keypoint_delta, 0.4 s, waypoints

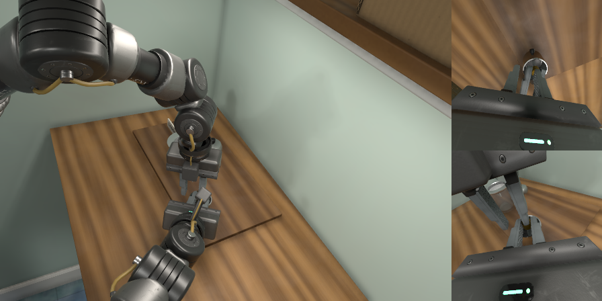R 21 631 551, 16 34 92, 99 -1 -17, 17. L 2 614 558, 4 100 0, 99 -4 -16, 30. Camera 710, 8 65 75, 99 -13 0

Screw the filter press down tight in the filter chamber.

R501511499507504497489504501 L508519500483504500483497500
